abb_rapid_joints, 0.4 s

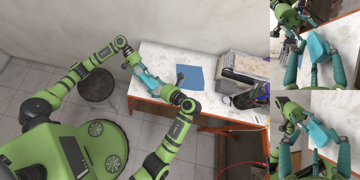R joints 69 1 -36 56 -92 85 -26, 571 110 64, -10 83 -54, 89 -17 -42, 86. L joints 47 38 -22 73 -67 85 -96, 564 165 42, 12 -94 -31, -88 5 -48, 57. Torso joints 483. Camera 341 -47 679, 19 27 -94, 85 -53 2
T_ROB_R: MoveAbsJ [68.8,1.2,-36.0,55.8,-92.5,84.6,-25.8], vmax, fine, tool0;
T_ROB_R: g_MoveTo 86.2;
T_ROB_L: MoveAbsJ [47.4,37.7,-21.5,73.1,-67.3,84.6,-96.3], vmax, fine, tool0;
T_ROB_L: g_MoveTo 56.8;
Set_torso [482.9];

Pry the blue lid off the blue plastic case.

T_ROB_R: MoveAbsJ [68.6,1.0,-35.9,55.8,-92.7,84.4,-25.9], vmax, fine, tool0;
T_ROB_R: g_MoveTo 53.2;
T_ROB_L: MoveAbsJ [47.3,37.7,-21.5,73.1,-67.2,84.6,-96.3], vmax, fine, tool0;
T_ROB_L: g_MoveTo 46.3;
